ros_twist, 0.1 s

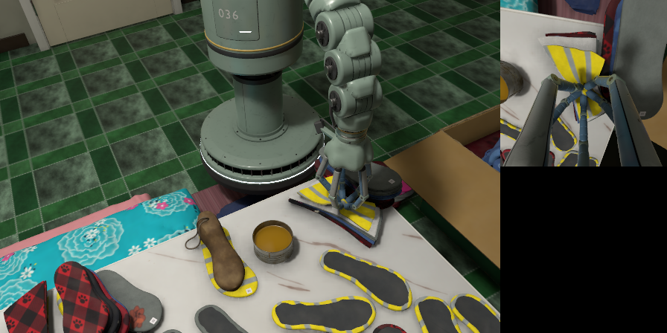R 487 363 38, 0 -1 -100, 2 100 -1, 8, tips 0 -10 190, 12 -4 190, 6 8 191, -7 9 191, -8 -3 191. Camera 1185 435 807, -67 -28 -68, -32 95 -7

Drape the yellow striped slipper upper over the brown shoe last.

twist: {linear: {x: 0.000, y: 0.000, z: 0.000}, angular: {x: 0.00, y: 0.00, z: 0.00}}
gripper: {position: 0.052}
thumb: {thumb_x: 0.000, thumb_y: 0.000, thumb_z: 0.000}
index: {index_x: 0.000, index_y: 0.000, index_z: 0.000}
middle: {middle_x: 0.000, middle_y: 0.000, middle_z: 0.000}
ring: {ring_x: 0.000, ring_y: 0.000, ring_z: 0.000}
little: {little_x: 0.000, little_y: 0.000, little_z: 0.000}
